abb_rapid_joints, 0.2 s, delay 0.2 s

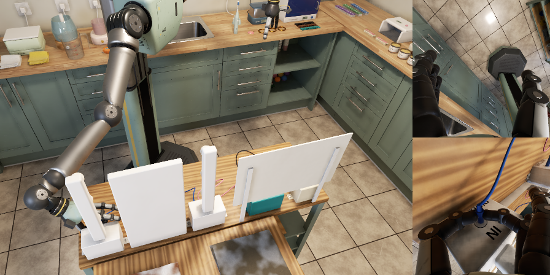R joints 23 48 118 38 -24 -105 -113, 262 -794 39, 65 27 -71, 55 47 69, 5, tips 0 -14 129, 23 78 145, 0 9 131, -23 80 145. L joints -31 135 18 104 -59 31 -138, 501 417 276, 0 0 -100, 0 -100 0, 126, tips 0 76 145, 23 -74 147, 0 -74 147, -23 -74 147. Torso joints 830. Base. Camera 788 -1162 994, -27 67 -70, 92 39 1
T_ROB_R: MoveAbsJ [23.0,47.9,117.6,38.0,-23.7,-105.0,-113.5], vmax, fine, tool0;
T_ROB_R: g_MoveTo 4.8;
T_ROB_R: Set_thumb [0.0,-13.6,128.7];
T_ROB_R: Set_index [23.0,77.8,145.4];
T_ROB_R: Set_middle [0.0,8.9,130.6];
T_ROB_R: Set_ring [-23.0,79.9,144.6];
T_ROB_L: MoveAbsJ [-31.3,134.8,18.0,103.8,-59.0,30.8,-137.8], vmax, fine, tool0;
T_ROB_L: g_MoveTo 126.1;
T_ROB_L: Set_thumb [0.0,75.7,144.9];
T_ROB_L: Set_index [23.0,-74.1,146.5];
T_ROB_L: Set_middle [0.0,-74.1,146.5];
T_ROB_L: Set_ring [-23.0,-74.1,146.5];
Set_torso [830.1];
Set_base [0.0,0.0,0.0];

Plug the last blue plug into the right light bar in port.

T_ROB_R: MoveAbsJ [21.4,50.8,116.7,31.7,-21.6,-101.0,-114.2], vmax, fine, tool0;
T_ROB_R: g_MoveTo 0.0;
T_ROB_R: Set_thumb [0.0,0.9,118.7];
T_ROB_R: Set_index [23.0,77.7,145.5];
T_ROB_R: Set_middle [0.0,-13.6,113.6];
T_ROB_R: Set_ring [-23.0,79.8,144.7];
T_ROB_L: MoveAbsJ [-31.6,135.0,18.2,103.7,-59.0,30.8,-137.7], vmax, fine, tool0;
Set_base [-0.1,0.1,0.0];
